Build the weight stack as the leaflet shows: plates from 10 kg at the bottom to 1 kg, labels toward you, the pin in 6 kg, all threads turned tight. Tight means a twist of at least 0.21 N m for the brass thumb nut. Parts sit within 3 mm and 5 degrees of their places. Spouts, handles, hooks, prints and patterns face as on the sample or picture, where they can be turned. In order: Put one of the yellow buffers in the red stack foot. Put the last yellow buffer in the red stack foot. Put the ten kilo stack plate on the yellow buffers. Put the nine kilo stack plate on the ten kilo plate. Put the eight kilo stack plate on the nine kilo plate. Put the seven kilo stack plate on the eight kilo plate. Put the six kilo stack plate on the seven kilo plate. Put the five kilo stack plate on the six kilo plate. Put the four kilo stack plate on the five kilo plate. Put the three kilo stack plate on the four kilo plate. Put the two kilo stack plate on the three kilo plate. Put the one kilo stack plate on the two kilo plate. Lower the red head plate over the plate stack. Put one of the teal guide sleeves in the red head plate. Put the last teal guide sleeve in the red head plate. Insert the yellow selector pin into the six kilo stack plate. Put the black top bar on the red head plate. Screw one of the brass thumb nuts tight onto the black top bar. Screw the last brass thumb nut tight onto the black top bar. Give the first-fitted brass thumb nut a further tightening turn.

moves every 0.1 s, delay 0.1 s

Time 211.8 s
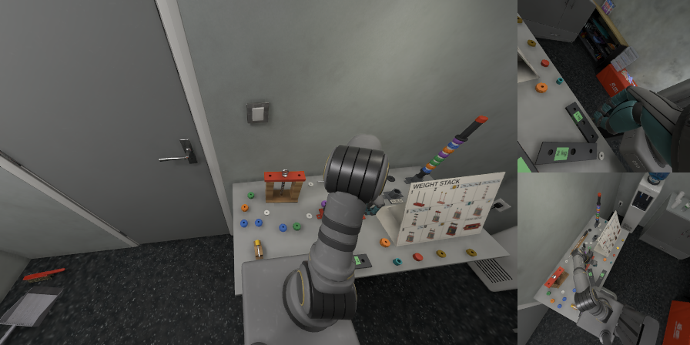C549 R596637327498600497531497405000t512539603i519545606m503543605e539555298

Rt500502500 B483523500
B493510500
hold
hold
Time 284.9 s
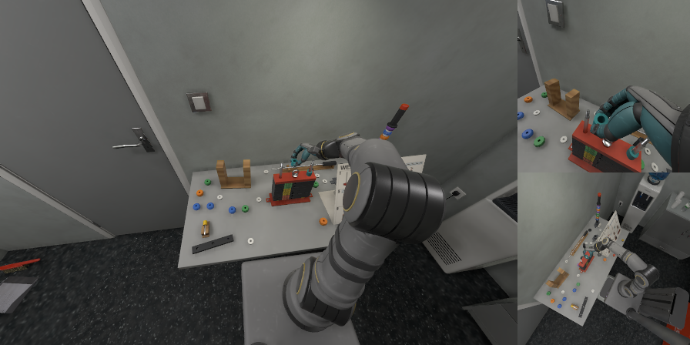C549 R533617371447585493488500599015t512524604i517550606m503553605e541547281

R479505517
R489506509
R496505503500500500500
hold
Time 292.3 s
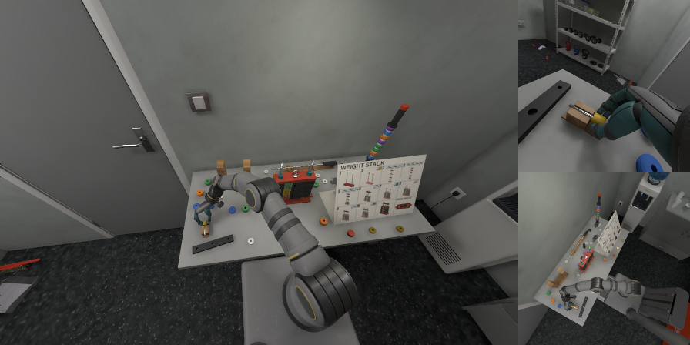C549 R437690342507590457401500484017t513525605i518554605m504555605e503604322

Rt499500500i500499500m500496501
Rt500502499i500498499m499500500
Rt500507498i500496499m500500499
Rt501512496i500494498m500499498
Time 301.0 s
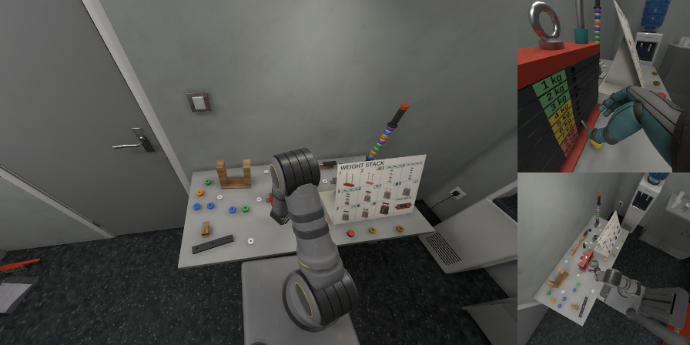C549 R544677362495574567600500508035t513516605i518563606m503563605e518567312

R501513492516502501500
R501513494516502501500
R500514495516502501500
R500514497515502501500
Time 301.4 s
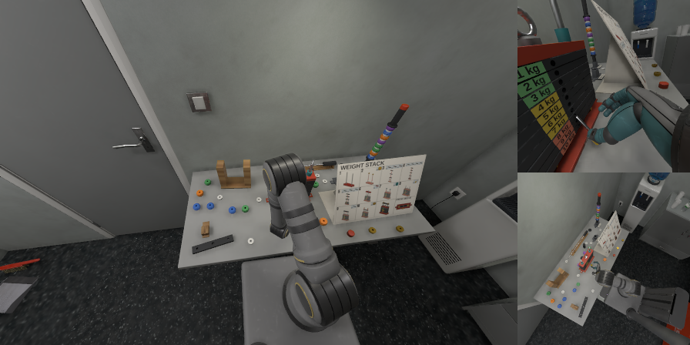C549 R544681359496559581600500506035t513515605i518563606m503563605e514578319

R500515499515503501500
R500512499513502501500
R500510499510502501500
hold
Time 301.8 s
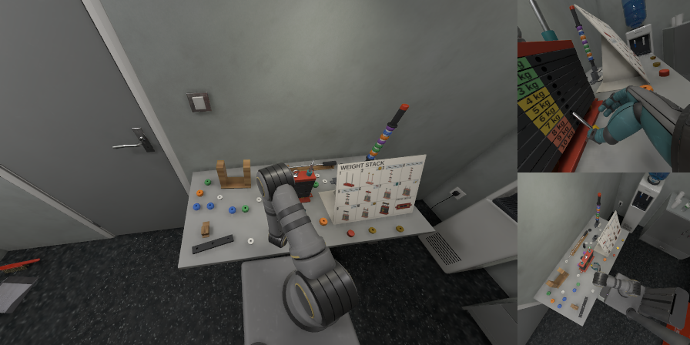C549 R544686359498541591600500503035t513515605i518563606m503563605e510593324

hold
R501501500501500500500
hold
hold
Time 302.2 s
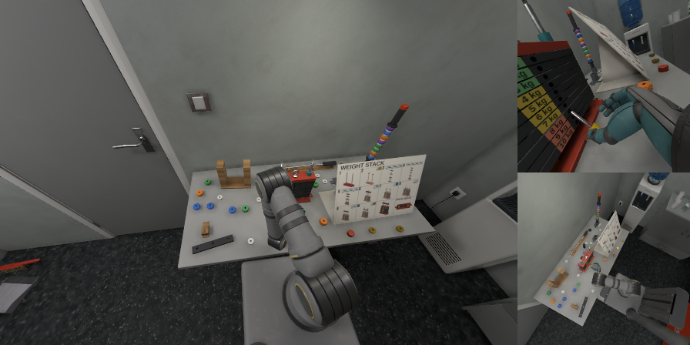C549 R544687359498538592600500502035t513515605i518563606m503563605e510595324

R500503503
R500506505
R500509506
R500510507
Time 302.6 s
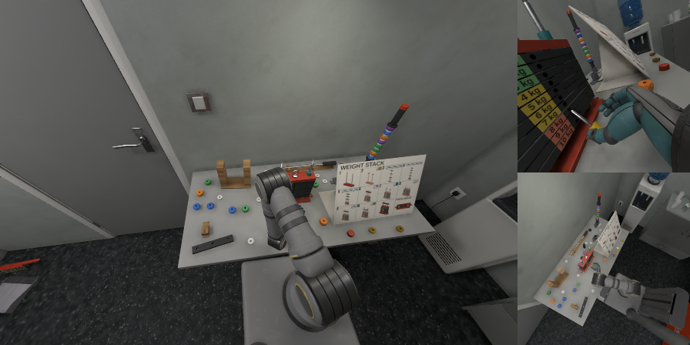C549 R544688360498538593600500502035t513515605i518563606m503563605e510596324

R500510507
R500509506
R500506504
hold
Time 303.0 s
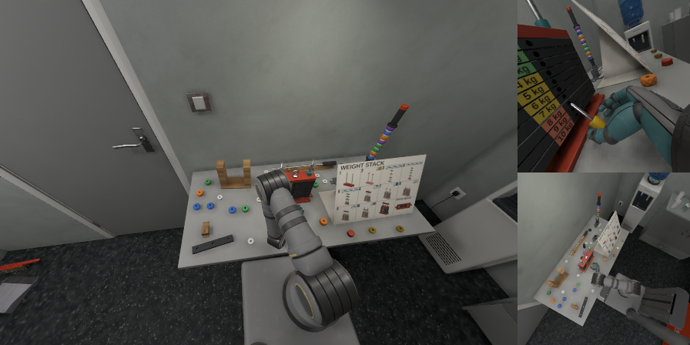C549 R544692362498537593600500502035t513515605i518563606m503563605e510600325

hold
hold
Rt500504500i500496500m500497500
Rt500506500i500494500m500495500
Rt500506500i500494500m500495500
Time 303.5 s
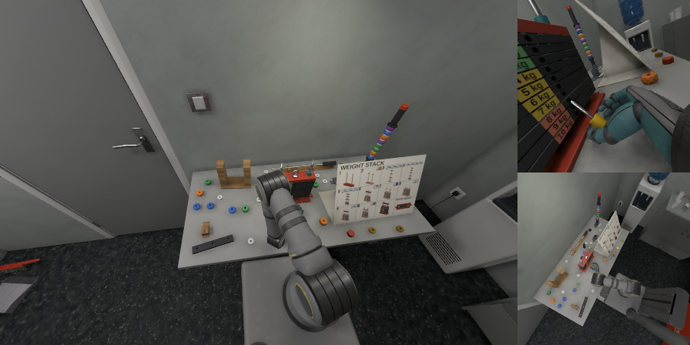C549 R543692362498538593600500502032t513517605i518561606m503561605e510600325

Rt500506500i500493500m500495500
Rt500505500i500493500m500495500
Rt500505500i500493500m500495500
Rt500505500i500493500m500495500
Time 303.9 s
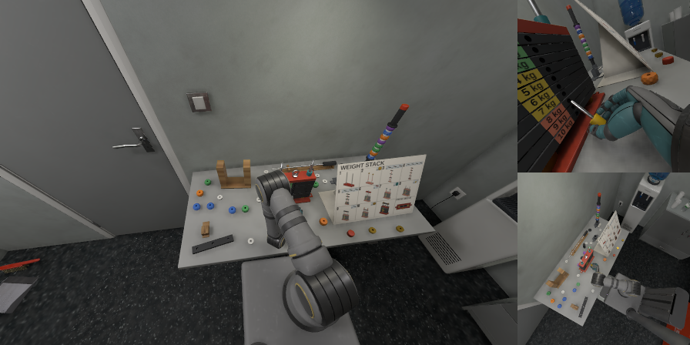C549 R543692362498538593600500502018t513524605i518553606m503555605e510600325

Rt500500499i500498499m500495500
Rt500500499i500499499m500495500
Rt500509498i500492498m500499499
R501497498t501516496i499489497m500499498
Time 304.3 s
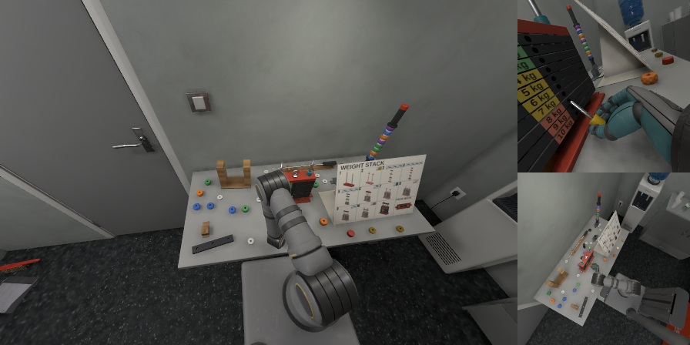C549 R543692362498538593600500502016t513522605i518551606m503551606e510600325

R501494495t502520494i499487496m500497498
R502488490499500500500
R502484486498499501500m501495498
R503485486493498501500i499487495
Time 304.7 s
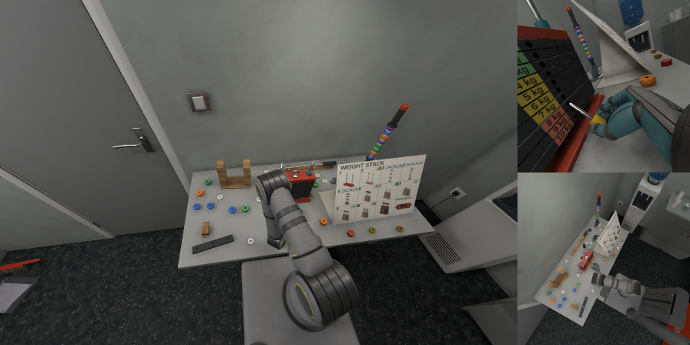C549 R544689360498538592600500502014t512525605i518550606m503552605e510596325

R503490489487496502500
R503495492483495503500
R503498494481495505500
R503499496480495505500
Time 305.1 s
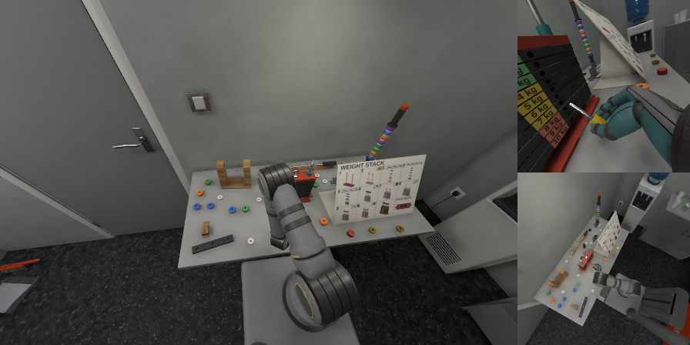C549 R544687356492552585600504507014t512525605i517550606m504552605e513585322

R503499497480494506500
R503497497481494507500
R503496498481495508500
R503495498481495508500
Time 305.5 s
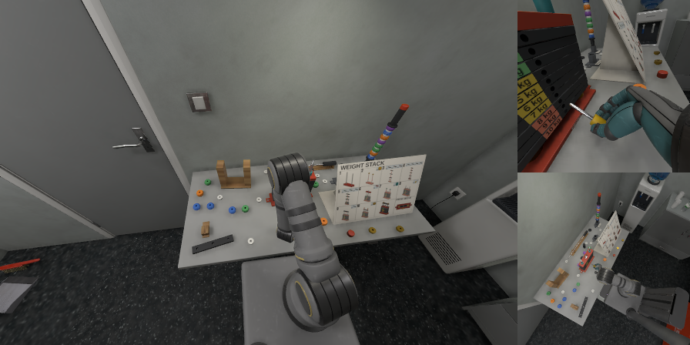C549 R545687354482570569598514511014t512525605i517550606m504552605e520573317

R504493499481494509500
R504491500482494510500
R504488502483494512500
R504486503483494513500
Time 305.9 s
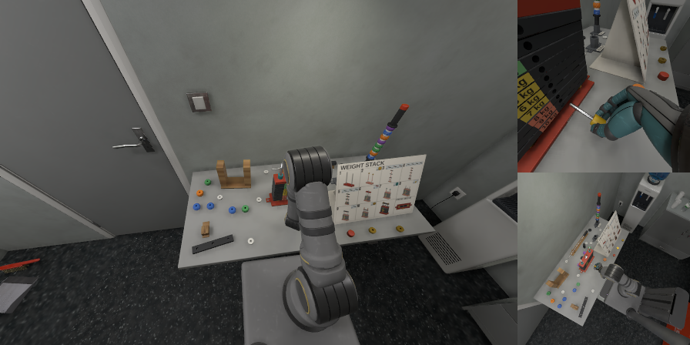C549 R545685353469581550595529513014t512525605i517550606m504552605e528563310

R504484503484493514500
R504483502485493515500
R504483501485494515500
R504483501485494516500
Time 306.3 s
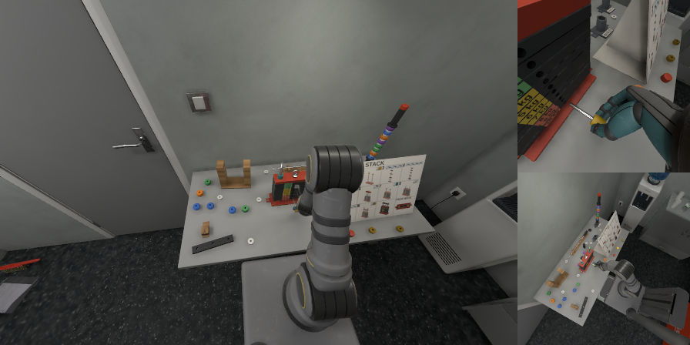C549 R546679353451581531587548513014t512525605i517550606m504552605e538557303

R502484502487495516500t504517495
R501487506490496513500
R500492509494497508500
R499496510497499504500
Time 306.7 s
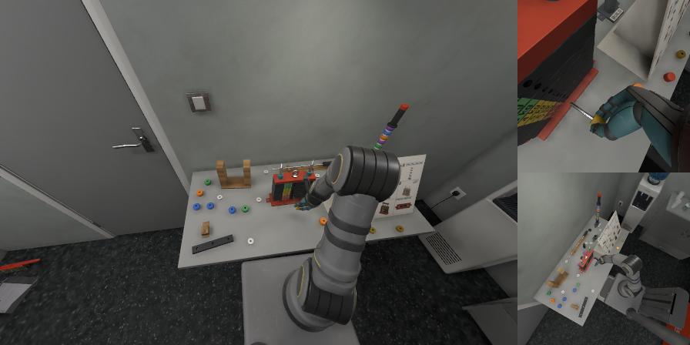C549 R546674353437576517577563510014t513525605i517550606m504551605e545556300

R499498509499500502500
R499499506
hold
hold
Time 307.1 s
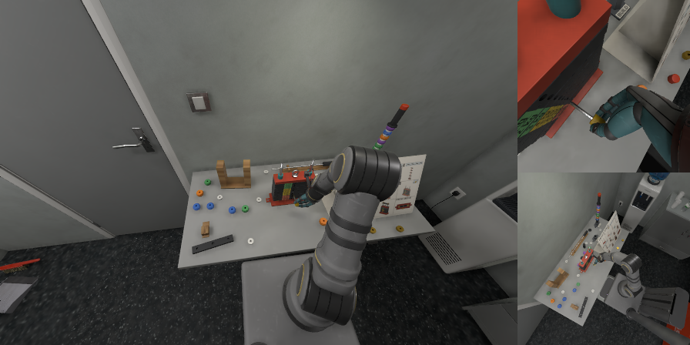C549 R546673356434574514575566509014t513525605i517550606m504551605e546557301

hold
R500500503502501501500
R500500505505502501500
hold
R500500503
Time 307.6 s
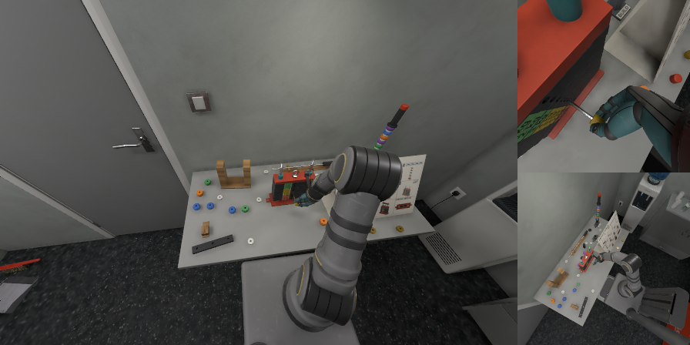C549 R546673358433572518574566510014t513525605i517550606m504551605e548557301

hold
hold
hold
R500500502
R500500505501500500500
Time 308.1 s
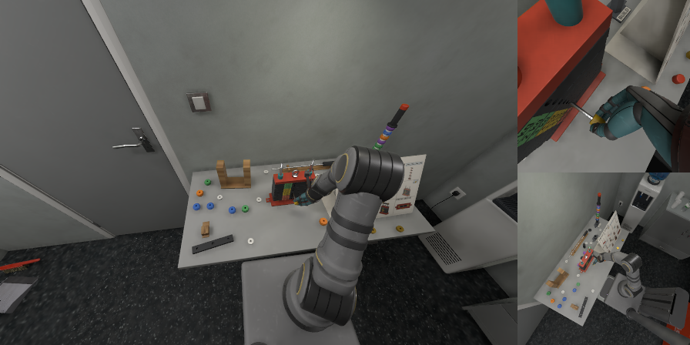C549 R546673358433572519574566511014t513525605i517550606m504551605e548557301

R500500507
R500500509
R499500510t501518495
R499500511
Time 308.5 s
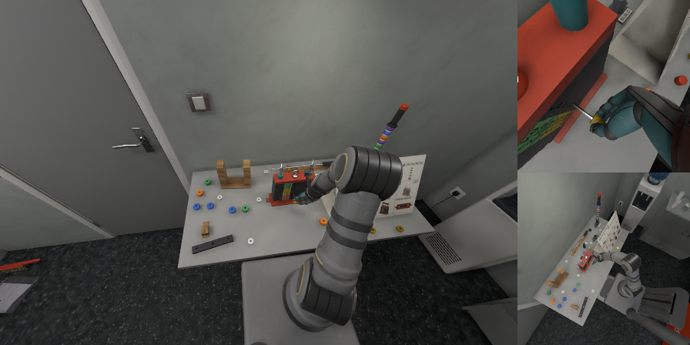C549 R546673361433572519574566511014t513525605i517550606m504551605e548558303

R499500512
R498500514
R498499515
R498500515
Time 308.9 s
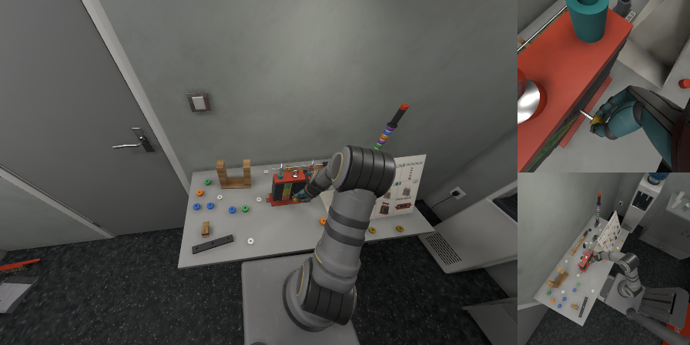C549 R545673365433572519574566511013t512525605i517550606m504551605e547560305

R498500514
R499500512
hold
hold
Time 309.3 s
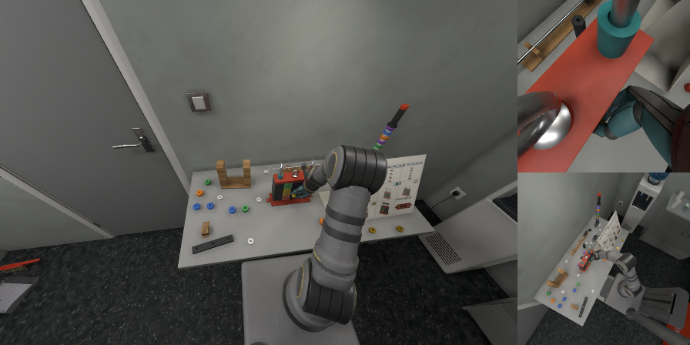C549 R545673370433572519574566511014t512525605i517550606m504551605e546561307

Rt504518494i500488496m499496499
hold
hold
R500500501
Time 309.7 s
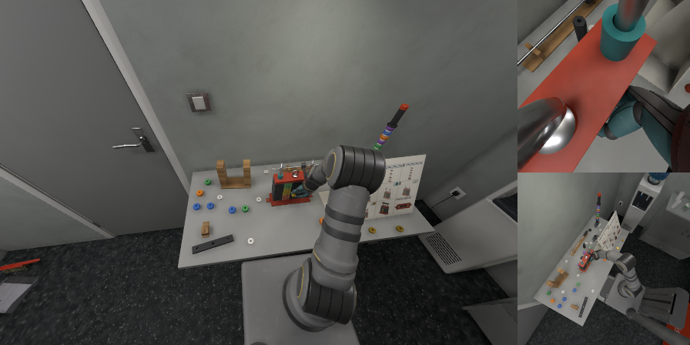C549 R545673370433572519574566511014t512525605i517550606m503551605e546562308

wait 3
Rt502511497i500493498m500498499
R500500502t500502500i500499500m500499500
Rt500499500i500501500m500501500
Rt500499500i500502500m500502500
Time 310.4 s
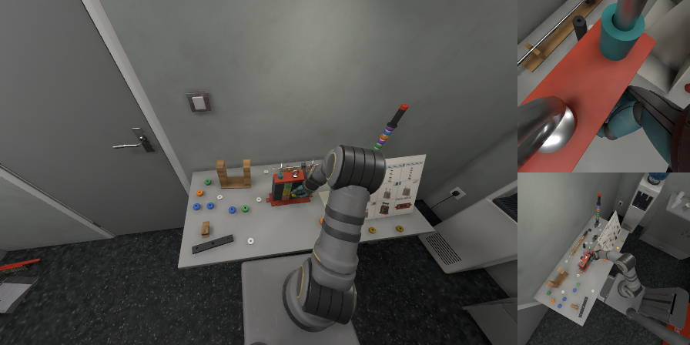C549 R545673370433572519574566511015t513523605i518550606m503551605e546562308

Rt500499500i500503500m500503500
R501498500t500499499i500504500m500503500
R506490495500499499500t500495499i500512500m500507500
R508481487499496498500t500490499i500518499m500512500
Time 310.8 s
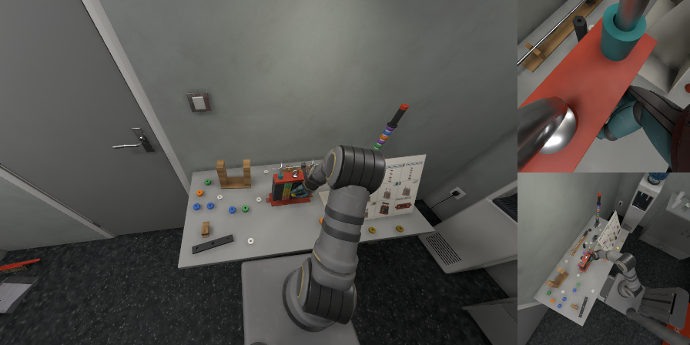C549 R545673370433572519574566511020t512521605i517553606m503554605e546561307

R497472475498488494500t500486500i500518499m501515500
R481467465496479489500t500490500i500511499m501512500
R467467460496473486500
R459469461497471484500i500501500
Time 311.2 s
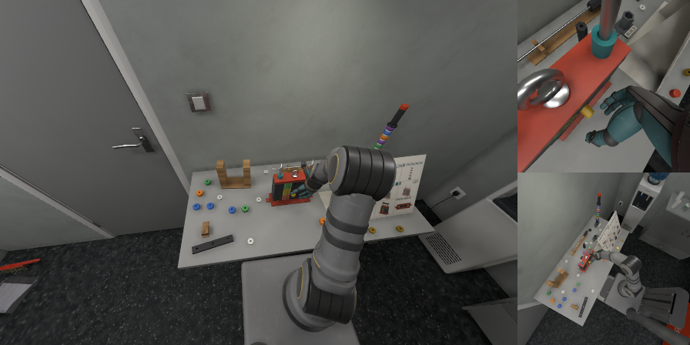C549 R543664362437577509577561519048t512509605i517571605m503569605e542555299

R452473464499471485500i500499500
R446477469501471486500
R441483475502472487500
R438489480503473488500
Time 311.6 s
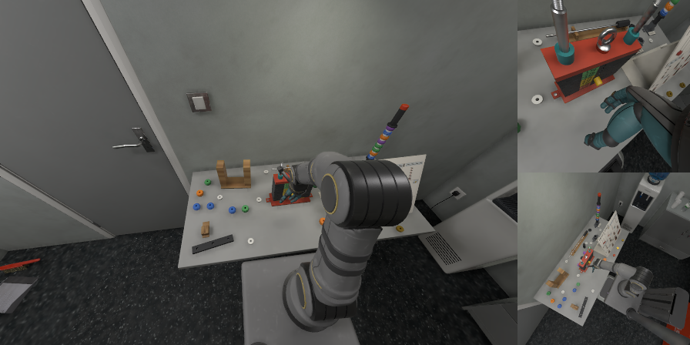C549 R525654347456589486574545550052t512507605i517571605m504571605e532547280

R436495484504473490500
R435501485505474492500
R436507485505474493500
R437513483506473493500
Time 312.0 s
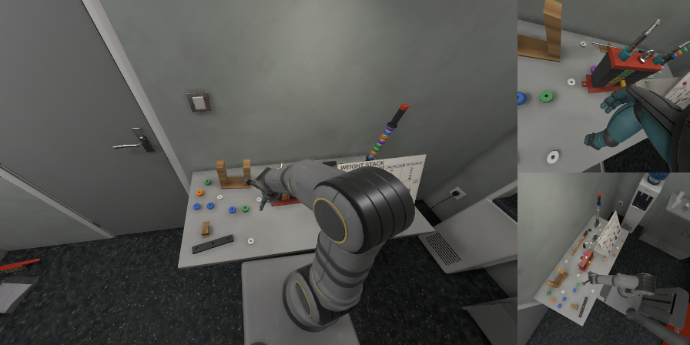C549 R502653341474594479558532574052t512507605i517571605m504571605e528547279

R440520481507472494500
R442525479508472495500
R446530477508472496500
R449534476509472496500
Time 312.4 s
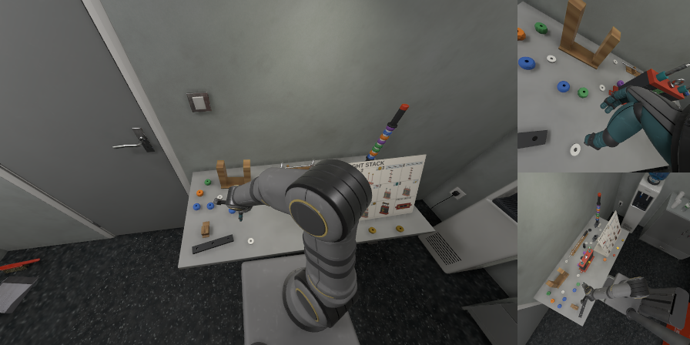C549 R480660334490598482531521593052t512507605i517571605m504571605e518550285

R450536475509471497500
R451537475509471499500e458523509
R452537475509472500500e458526506
R454537476509473500500e459529504
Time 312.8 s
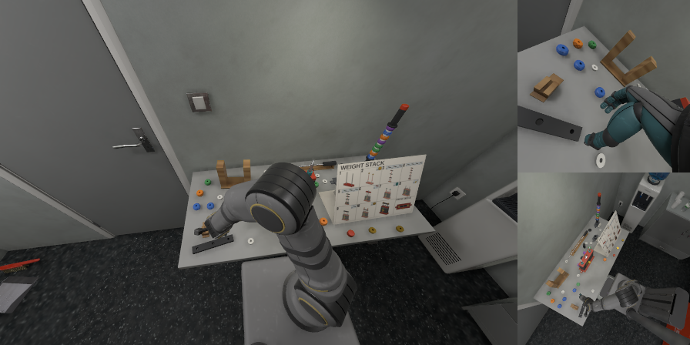C549 R462673326499600491497509600052t512507605i517571605m504571605e502559289

R464537481508478501500
R475535488506485501500
R488524495503492501500
R496512499
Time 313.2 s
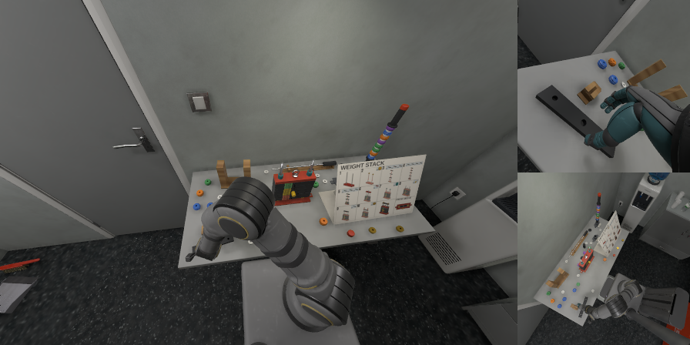C549 R450687319501600500472501596052t512507605i517571605m504571605e491569290

hold
hold
hold
hold
hold
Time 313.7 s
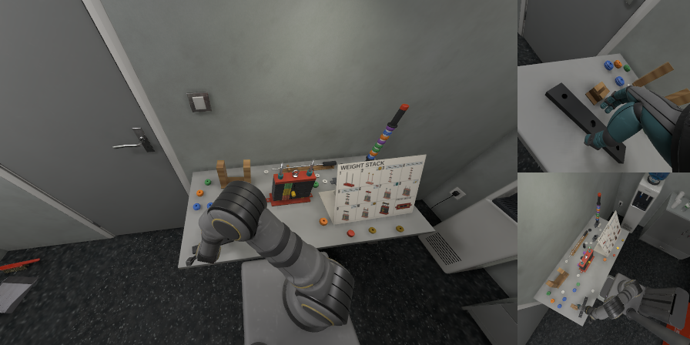C549 R449689319500600500470500595052t512507605i517571605m504571605e490570291

R502498501
hold
hold
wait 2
R501506501t500504500i500494500m500495500
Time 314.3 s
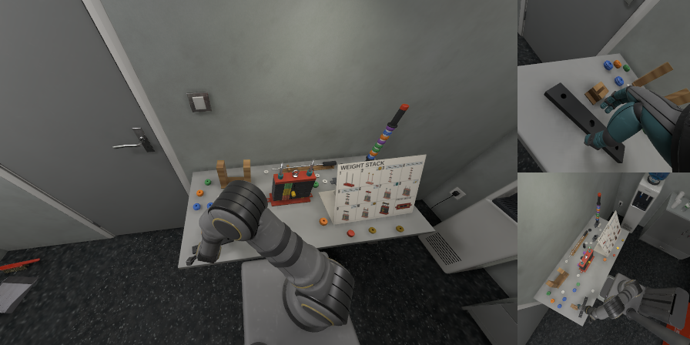C549 R449688319500600500470500595052t512507605i517571605m504571605e491569291

R501513501
R501514501t500505500m500495500
R500511501t500504500i500495500m500495500
Rt500504500i500495500m500495500
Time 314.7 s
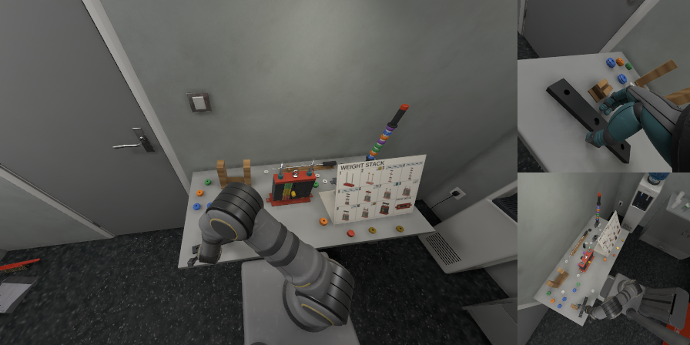C549 R449693320500600500470500595041t512512605i517564605m504565605e488573292

R501502500t500504500m500495500
Rt500504500i500496500m500495500
Rt500505500i500496500m500495500
Rt500505500i501496500m500495500
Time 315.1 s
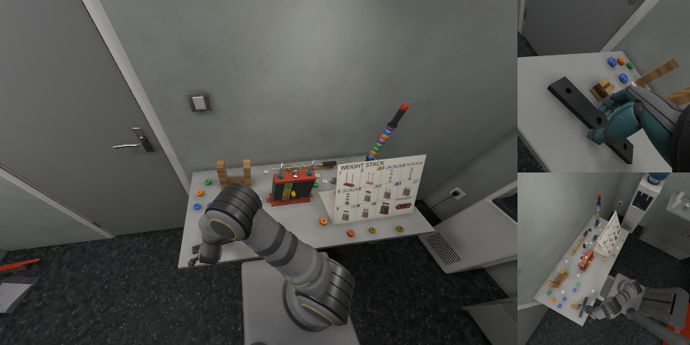C549 R449693320500600500470500596030t512516605i517559605m504559605e488573292

Rt500505500i501496500m500495500
Rt500502499i501500500m500499499
Rt501507499i500497500m500498499
Rt501512497i499494498m500497498
Rt501515497i499492498m500495499
hold
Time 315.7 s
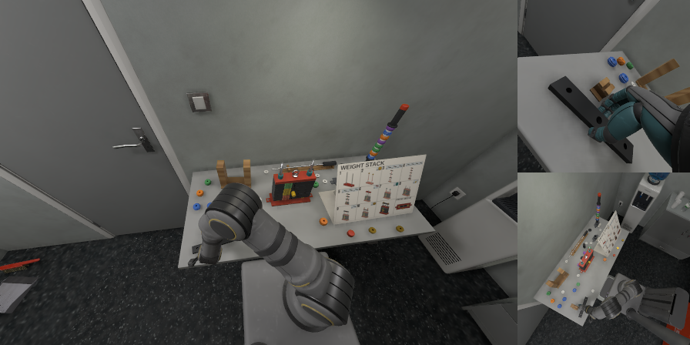C549 R449693319500600500470500596026t513519605i518557605m504558605e488573292

Ri500491498m500494499
Rm500494498
hold
R501495501
R501489501
R502479502
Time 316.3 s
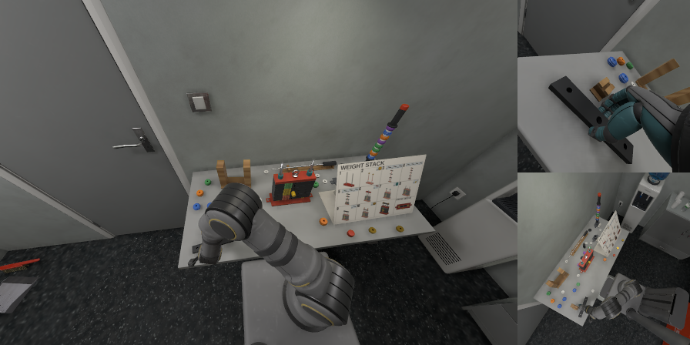C549 R449693320500600500470500595025t513519605i518557605m503557605e488573292

R504469505500501500500
R511459514500503500500
R519453524499505500500
R526450531499506500500
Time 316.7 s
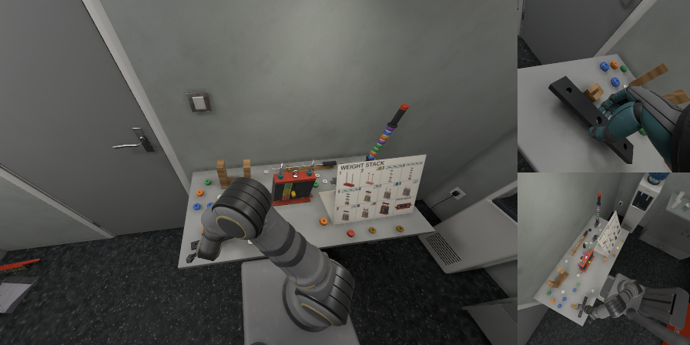C549 R452681323500600500472500596025t513519605i518557605m503557605e498562289

R528450534499506500500
R529451535500506500500
R530452534500506500500
R533453533499506500500
